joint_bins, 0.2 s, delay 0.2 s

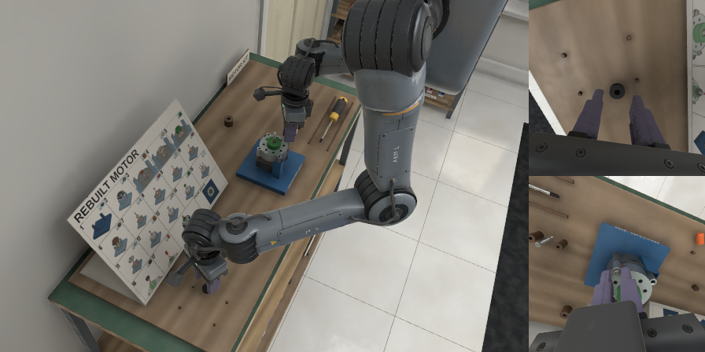R joints -13 -1 -25 103 -68 -97 -119, 250 -30 139, 0 0 -100, -52 86 0, 14. L joints -18 -6 36 97 -30 -78 -121, 251 408 58, 0 0 -100, 91 -41 0, 37. Torso joints 651. Base. Camera -37 849 1087, 23 -59 -78, -90 -44 6

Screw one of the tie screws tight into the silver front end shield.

135 133 122 120 115 135 112 18 128 128 128 128 128 128 128 99 128 128 128 128
